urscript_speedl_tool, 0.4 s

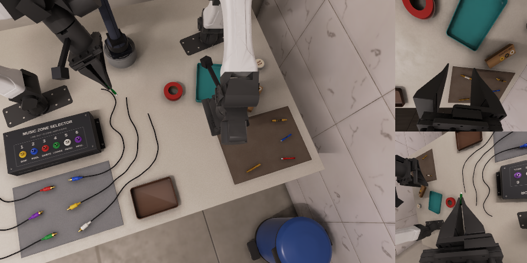R -174 602 307, 46 83 -33, -87 35 -35, 4. L 110 718 318, 4 99 16, 96 -9 28, 52. Camera 811, 7 95 31, 100 -7 0

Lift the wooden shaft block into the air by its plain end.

speedl(in_tool([0.000, 0.000, 0.000, 0.00, 0.00, 0.00]), a=5) # right
rq_move(255) # right
speedl(in_tool([-0.016, 0.120, 0.051, -0.23, 0.34, 0.91]), a=5) # left
rq_move(77) # left
